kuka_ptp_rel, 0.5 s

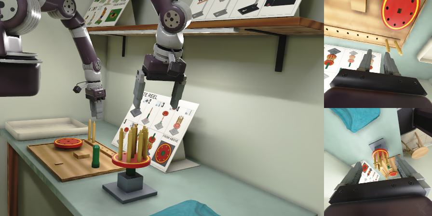R joints 29 8 46 91 29 43 -127, 389 -286 1103, 8 33 -94, -97 25 1, 94. L joints 18 55 28 67 8 23 -25, 530 331 940, 14 -1 -99, 0 100 -1, 36. Torso joints 875. Base. Camera -96 -923 1225, 61 77 -17, 79 -61 7

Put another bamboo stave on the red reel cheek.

L: PTP_REL {A1 3.29, A2 5.11, A3 -2.08, A4 -5.21, A5 0.46, A6 2.40, A7 -3.36}
